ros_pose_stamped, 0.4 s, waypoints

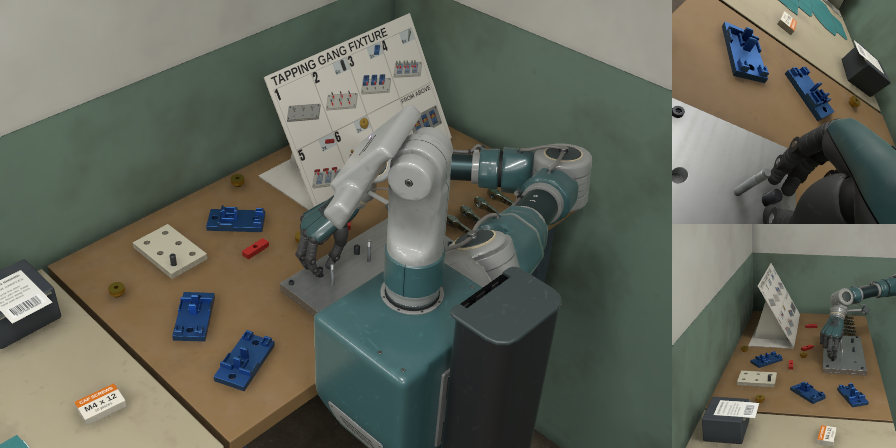R 448 -201 45, 4 8 -100, 26 96 9, 15, tips 15 31 124, 24 62 125, 6 61 126, -10 41 62, -22 40 56. Base. Camera -507 643 1159, 57 -53 -62, -68 -73 0
pose: {position: {x: 0.4479, y: -0.2015, z: 0.0454}, orientation: {x: 0.132, y: 0.990, z: 0.043, w: 0.014}}
gripper: {position: 0.0153}
thumb: {thumb_x: 0.0147, thumb_y: 0.0313, thumb_z: 0.1245}
index: {index_x: 0.0241, index_y: 0.0625, index_z: 0.1254}
middle: {middle_x: 0.0059, middle_y: 0.0608, middle_z: 0.1259}
ring: {ring_x: -0.0098, ring_y: 0.0407, ring_z: 0.0623}
little: {little_x: -0.0215, little_y: 0.0399, little_z: 0.0561}
base: {forward: 0.0000, left: 0.0000, turn_left: 0.000}

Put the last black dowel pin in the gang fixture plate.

pose: {position: {x: 0.4800, y: -0.1754, z: 0.0873}, orientation: {x: 0.132, y: 0.990, z: 0.043, w: 0.015}}
gripper: {position: 0.0235}
thumb: {thumb_x: 0.0148, thumb_y: 0.0269, thumb_z: 0.1245}
index: {index_x: 0.0241, index_y: 0.0663, index_z: 0.1254}
middle: {middle_x: 0.0058, middle_y: 0.0662, middle_z: 0.1249}
ring: {ring_x: -0.0098, ring_y: 0.0407, ring_z: 0.0654}
little: {little_x: -0.0215, little_y: 0.0389, little_z: 0.0581}
base: {forward: 0.0000, left: 0.0001, turn_left: 0.000}
